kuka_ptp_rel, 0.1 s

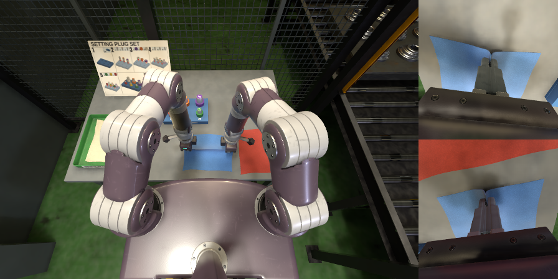R joints -16 43 55 75 0 7 -73, 383 -98 40, 1 0 -100, -100 2 -1, 3. L joints -14 52 37 88 6 3 -85, 389 104 42, 1 -1 -100, 100 -5 1, 3. Torso joints 894. Base. Head 0 63. Camera 7 0 899, 45 0 -89, 0 -100 0

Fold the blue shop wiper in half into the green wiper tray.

R: PTP_REL {A1 0.00, A2 -2.70, A3 -0.13, A4 1.98, A5 0.04, A6 0.85, A7 -0.04}
R: GRIP(3.2)
L: PTP_REL {A1 -0.07, A2 -2.16, A3 -0.46, A4 1.75, A5 -1.09, A6 0.86, A7 1.16}
L: GRIP(3.2)
